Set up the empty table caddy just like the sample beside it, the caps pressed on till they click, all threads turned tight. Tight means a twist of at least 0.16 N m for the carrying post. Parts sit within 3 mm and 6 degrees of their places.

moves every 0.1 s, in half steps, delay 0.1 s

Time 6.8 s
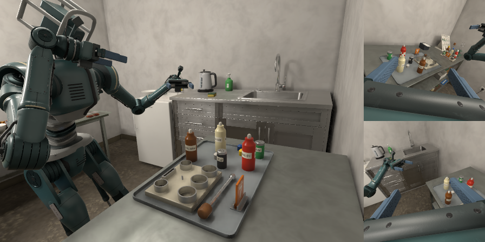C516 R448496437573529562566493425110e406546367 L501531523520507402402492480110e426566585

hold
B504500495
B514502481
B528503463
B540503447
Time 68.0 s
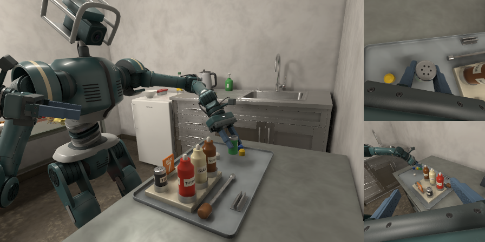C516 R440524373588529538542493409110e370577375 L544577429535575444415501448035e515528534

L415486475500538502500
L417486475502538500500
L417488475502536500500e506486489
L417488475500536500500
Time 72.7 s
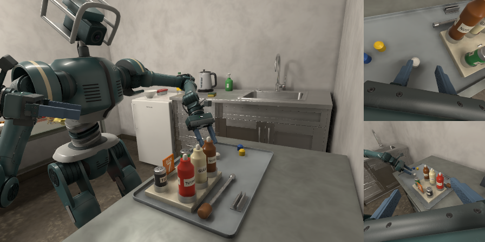C516 R440524373588529538542493409110e370577375 L528582447531575441411501454049e507528554

L514506514500490500500e497496506
Le500496502
L502502500500498500500
hold
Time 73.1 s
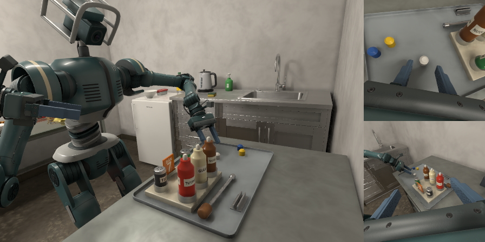C516 R440524373588529538542493409110e370577375 L530583449534575442413501450049e507528555

hold
L503508494500500500497
L506520487
L511536477
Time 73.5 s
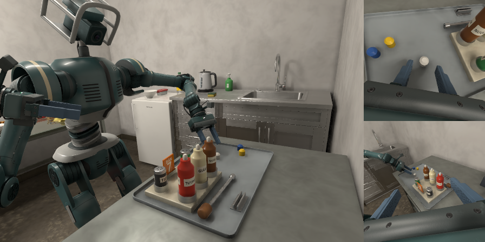C516 R440524373588529538542493409110e370577375 L530584448534574442414501450049e507528554

L516544470
L516540474
L511528481
L503514492
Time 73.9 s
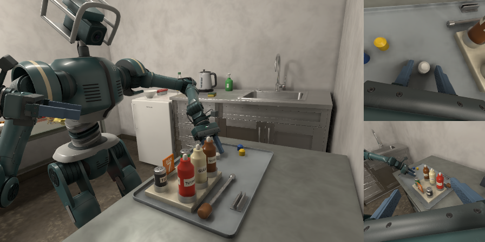C516 R440524373588529538542493409110e370577375 L533592443534575442413501450046e509533548

L500504498
hold
hold
L500500500500500500471
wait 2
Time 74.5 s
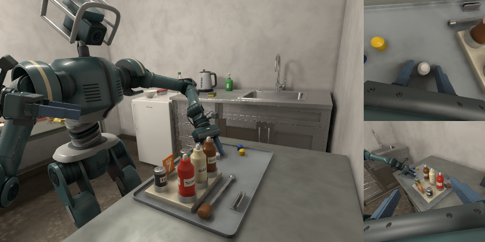C516 R440524373588529538542493409110e370577375 L534593442534574442413501450038e509534547

hold
hold
hold
hold
L500500500500500500490
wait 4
L500486500
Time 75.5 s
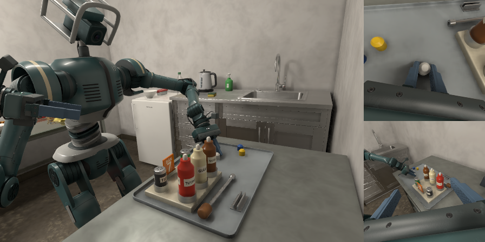C516 R440524373588529538542493409110e370577375 L534593442534574442413501450024e509534547

L500470500
L500442500500502500500
L500420500500504500500
L500400500500506500500e505454511
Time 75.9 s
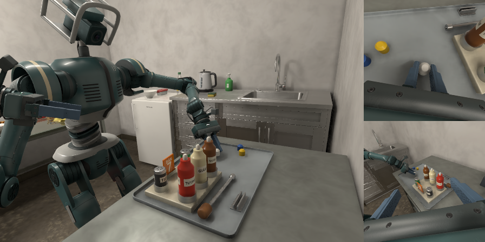C516 R440524373588529538542493409110e370577375 L534584442533574442413501451024e509529548

L498392498500506500500e505452507
L492394485500508500500e509458493
L482402467500512500500e515462478
L471420442500516500500e523474451
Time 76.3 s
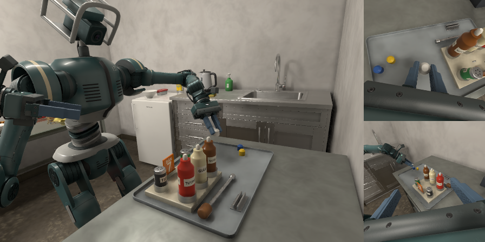C516 R440524373588529538542493409110e371577375 L532562440530574440411501455024e511520547

L462440418502518500500e528486423
L456464405502518500500e528490411
L453482399500518500500e522494406
L453490399498518500500e515496401
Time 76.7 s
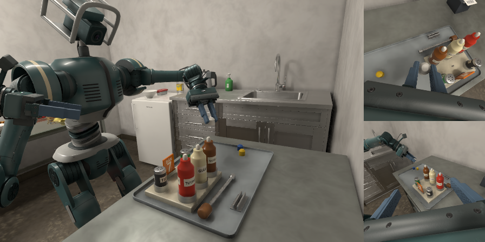C516 R440524373588529538542493409110e370577375 L525551423522575438406501467024e517517529

L451492397498518500500
L451492399500518500500
L451492399500518500500
L453492399498518500500
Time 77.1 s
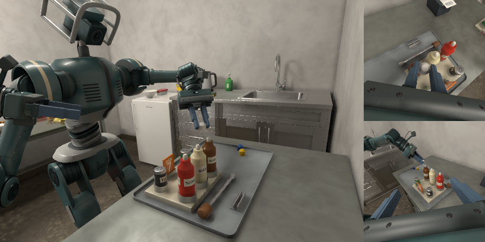C516 R440524373588529538542493409110e370577375 L516550404515575435402500478024e518517513

L453494399498518500500
L456502405500516500500
L458508418500516500500
L473518446498512500500
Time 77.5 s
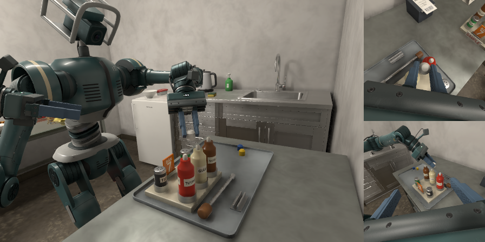C516 R440524373588529538542493409110e370577375 L506549383506575434400501491024e514517493

L487522474498506500500
L497516494
hold
L500500500
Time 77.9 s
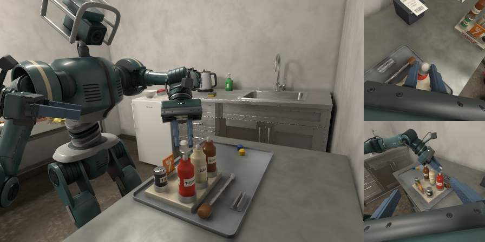C516 R440524373588529538542493409110e370577375 L502553376503575433400501497024e512519486

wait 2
L502506500
L502514500
L502520500
L502520500
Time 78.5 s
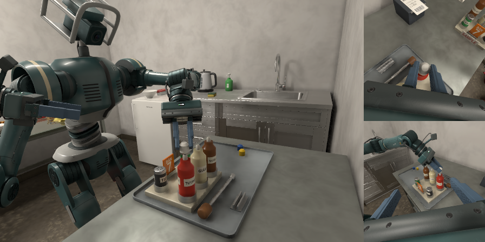C516 R440524373588529538542493409110e370577375 L502554375503575433400501497024e512520486

L500522500
L500524500e500508502
L500524500e500508502
L500522500e500508502
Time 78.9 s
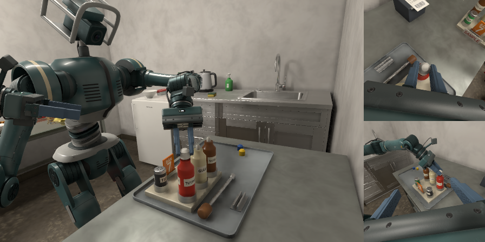C516 R440524373588529538542493409110e370577375 L502559375503574433400501497024e512522486

L500528500e499510504
L500532500502500502500
L500532500
L500530500
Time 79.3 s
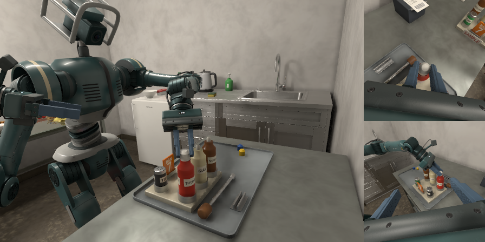C516 R440524373588529538542493410110e370577375 L502559375503572431400501497024e512523487

L500520502
L500508502
L500496500
L500486500
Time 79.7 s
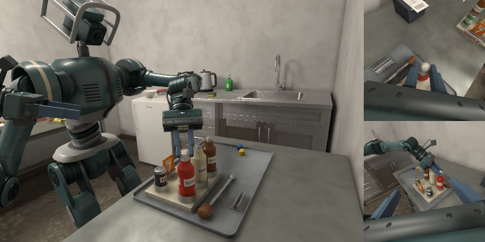C516 R440524373588529538542493409110e370577375 L502559375503573432400500497024e512522487

L500484500
hold
hold
hold
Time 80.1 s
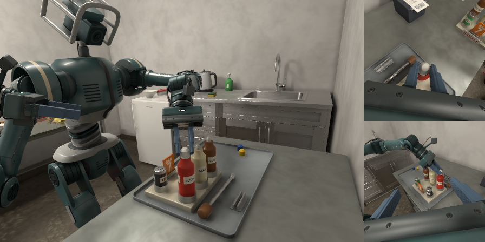C516 R440524373588529538542493409110e370577375 L502557375502574433400500497024e512521486

L500502502
L500506500
L500506500
L500504500
hold
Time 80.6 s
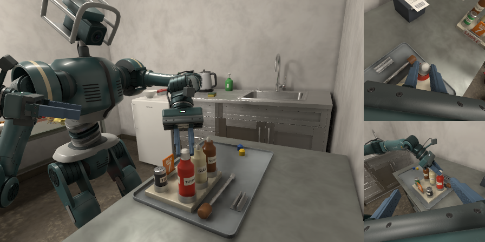C516 R440524373588529538542493409110e370577375 L502558375502574433400500497024e512522486

hold
hold
L500500500500500500522
hold
hold
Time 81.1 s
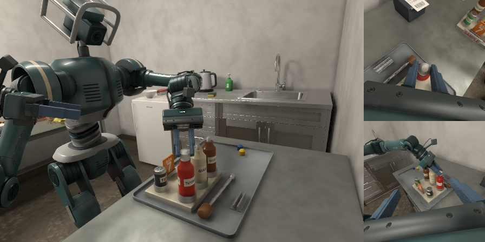C516 R440524373588529538542493409110e370577375 L502558375502574433400500497035e512522486

hold
hold
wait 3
L499494504
L498484512
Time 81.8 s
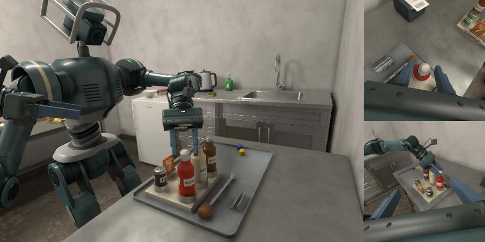C516 R440524373588529538542493409110e370577375 L502558376502574433400500497046e512522487

L499470522
L500454534
L506446543500502500500
L521452551500506500500
